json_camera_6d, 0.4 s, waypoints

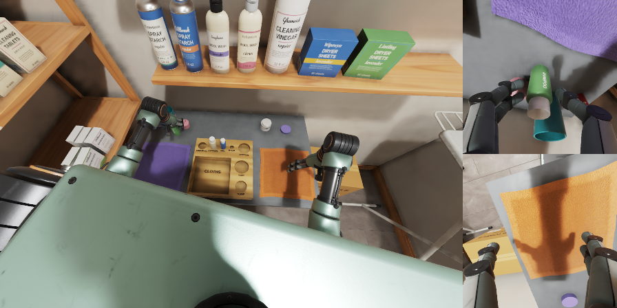R 329 79 675, 0 46 89, -96 -23 12, 126, tips 0 -75 146, 12 74 147, -12 74 147. L -307 -144 820, -6 14 99, -98 18 -9, 49, tips 0 33 145, 12 -33 147, -12 -33 147. Base. Camera 728, 0 -46 -89
{"right": {"position": [0.329, 0.079, 0.675], "rotation": [-0.262, 0.856, -0.445, -0.965, -0.232, 0.122], "gripper": 0.126, "thumb": [0.000, -0.075, 0.146], "index": [0.012, 0.074, 0.147], "middle": [-0.012, 0.074, 0.147]}, "left": {"position": [-0.307, -0.144, 0.820], "rotation": [0.188, 0.974, -0.122, -0.980, 0.178, -0.088], "gripper": 0.049, "thumb": [0.000, 0.033, 0.145], "index": [0.012, -0.033, 0.147], "middle": [-0.012, -0.033, 0.147]}, "base": [0.000, 0.000, 0.000]}

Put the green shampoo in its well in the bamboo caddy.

{"right": {"position": [0.329, 0.079, 0.675], "rotation": [-0.262, 0.856, -0.446, -0.965, -0.232, 0.122], "gripper": 0.126, "thumb": [0.000, -0.075, 0.146], "index": [0.012, 0.074, 0.147], "middle": [-0.012, 0.074, 0.147]}, "left": {"position": [-0.307, -0.145, 0.825], "rotation": [0.188, 0.975, -0.119, -0.980, 0.178, -0.088], "gripper": 0.049, "thumb": [0.000, 0.034, 0.146], "index": [0.012, -0.033, 0.146], "middle": [-0.012, -0.033, 0.147]}, "base": [0.000, 0.000, 0.000]}
